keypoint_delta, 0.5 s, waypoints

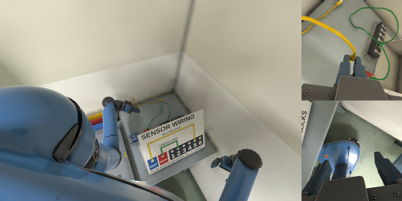R 384 743 130, 0 100 0, 88 0 -48, 94. L -96 743 514, 72 66 20, 58 -42 -70, 12. Base. Head 29 51. Camera 874, 0 77 63, 100 0 0

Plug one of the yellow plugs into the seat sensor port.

R500500500 L473522401473530479502506474 B500500500
